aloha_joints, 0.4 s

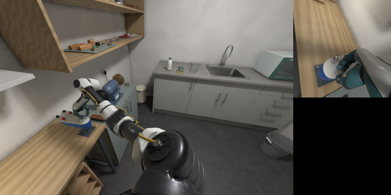R joints 54 26 59 52 -98 -60, 595 -367 1027, 0 0 -100, 57 82 0, 13, tips 15 31 124, 24 58 126, 6 59 126, -10 40 66, -21 39 59. Torso joints 417. Base. Camera 30 -85 1535, 31 -74 -60, -92 -39 1
[0.937, 0.455, 1.037, 0.900, -1.715, -1.040, 0.13, 0.015, 0.031, 0.124, 0.024, 0.058, 0.126, 0.006, 0.059, 0.126, -0.010, 0.040, 0.066, -0.021, 0.039, 0.059, 0.417, 0.000, 0.000, 0.000]

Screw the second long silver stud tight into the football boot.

[0.681, 0.425, 1.456, 0.583, -1.516, -0.271, 0.00, 0.016, 0.047, 0.119, 0.023, 0.053, 0.123, 0.006, 0.053, 0.123, -0.009, 0.040, 0.062, -0.021, 0.039, 0.057, 0.417, 0.000, 0.000, 0.000]
